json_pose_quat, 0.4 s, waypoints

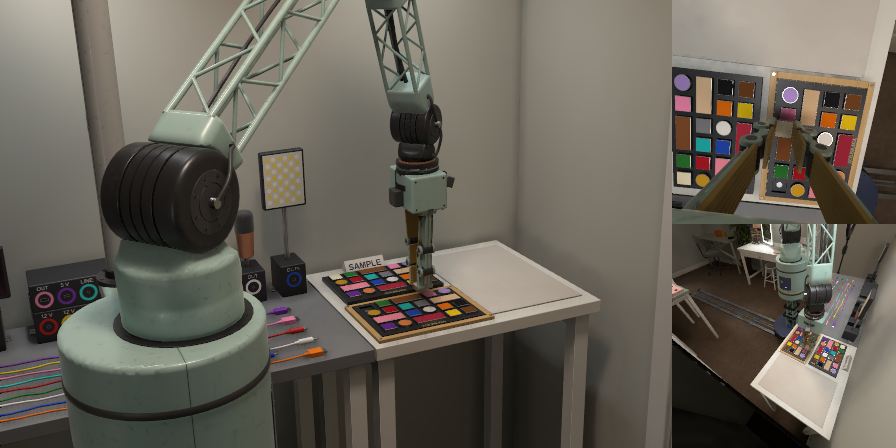R 635 458 61, 2 0 -100, -4 -100 -1, 27. Base. Camera -182 -1168 795, 34 88 -32, 93 -37 -4
{"arm": {"position": [0.635, 0.458, 0.061], "rotation": [0.002, -1.000, 0.019, -0.008], "gripper": 0.027}, "base": [0.000, 0.000, 0.000]}

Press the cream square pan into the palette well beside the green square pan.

{"arm": {"position": [0.542, 0.455, 0.061], "rotation": [0.000, -1.000, 0.011, -0.001], "gripper": 0.018}}
